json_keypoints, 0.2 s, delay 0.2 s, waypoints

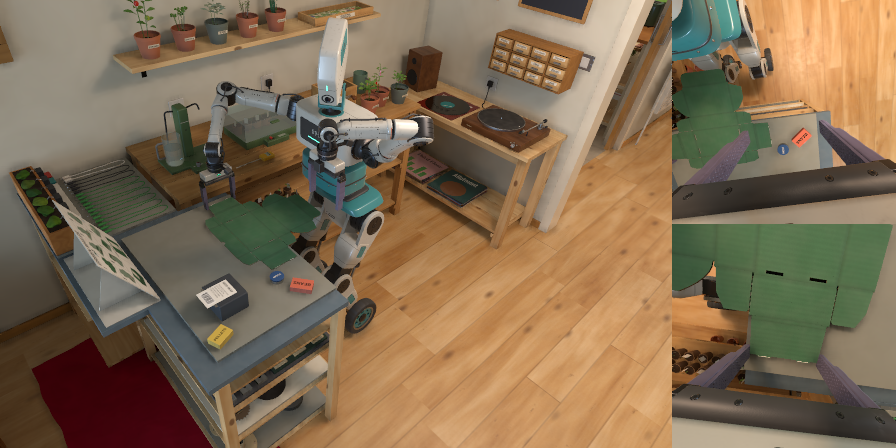R 464 -269 32, 0 0 -100, 100 -2 0, 121. L 350 290 322, 0 0 -100, 0 100 0, 128. Base. Camera 1265 1284 1307, -54 -55 -63, -74 67 5
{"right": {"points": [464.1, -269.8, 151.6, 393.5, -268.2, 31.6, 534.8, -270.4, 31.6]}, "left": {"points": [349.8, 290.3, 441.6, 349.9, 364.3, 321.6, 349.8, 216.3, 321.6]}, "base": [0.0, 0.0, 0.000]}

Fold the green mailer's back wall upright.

{"right": {"points": [453.6, -269.0, 141.9, 389.3, -267.7, 22.1, 517.3, -268.8, 21.8]}, "left": {"points": [349.0, 291.1, 441.4, 349.0, 365.1, 321.4, 348.9, 217.1, 321.4]}, "base": [0.1, 0.0, 0.000]}
